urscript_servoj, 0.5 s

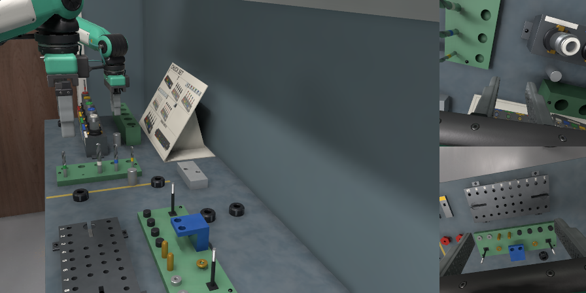R joints 127 77 -109 115 -75 102 -141, 461 -425 333, 0 0 -100, 0 100 0, 110. L joints 100 28 -106 89 -81 79 -119, 637 124 176, 0 0 -100, -4 100 0, 36. Torso joints 698. Base. Camera 436 -1146 568, 39 84 -38, 91 -40 6
servoj([2.2167, 1.3378, -1.8940, 2.0107, -1.3131, 1.7817, -2.4646]) # right
rq_move(0) # right
servoj([1.7454, 0.4966, -1.8554, 1.5561, -1.4154, 1.3762, -2.0742]) # left
rq_move(172) # left
set_torso([0.698])
set_base([0.000, 0.000, 0.0000])

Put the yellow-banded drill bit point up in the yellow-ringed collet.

servoj([2.2180, 1.3368, -1.8929, 2.0112, -1.3111, 1.7829, -2.4628]) # right
servoj([1.6789, 0.2183, -1.8447, 1.3338, -1.4089, 1.3494, -2.0516]) # left
set_base([0.000, 0.000, 0.0002])
